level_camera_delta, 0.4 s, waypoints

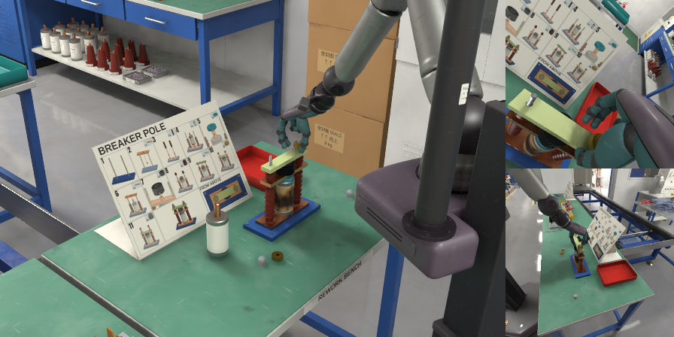R 114 743 1484, 0 100 0, -76 0 65, 35, tips 15 22 124, 24 72 125, 6 72 125, -10 40 66, -21 39 59. Camera 1756, 0 48 88, 100 -1 0

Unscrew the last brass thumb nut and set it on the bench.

R510500535500500499499t500500500i500500500m500499500r501500500l500500500
